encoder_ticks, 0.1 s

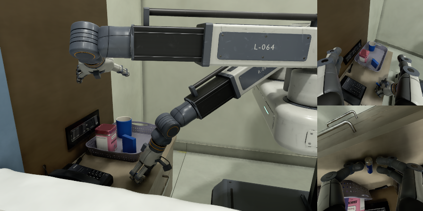R joints -36 62 124 -23 -45 -23, 543 105 3, 42 -3 -91, 28 96 10, 25, tips 0 -21 130, 12 20 129, -12 21 130. L joints 19 92 127 63 -89 6, 647 141 386, 32 -84 -45, -92 -38 6, 126, tips 0 75 145, 12 -74 147, -12 -74 147. Torso joints 370. Camera 280 801 507, 25 -92 -29, -96 -27 0
1639,2755,124,1790,1538,1787,25,0,-21,130,12,20,129,-12,21,130,2260,3091,127,2770,1040,2118,126,0,75,145,12,-74,147,-12,-74,147,370

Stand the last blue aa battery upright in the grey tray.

1639,2753,125,1789,1539,1788,20,0,-17,130,12,17,131,-12,17,131,2260,3091,127,2770,1040,2119,126,0,75,145,12,-74,147,-12,-74,147,370
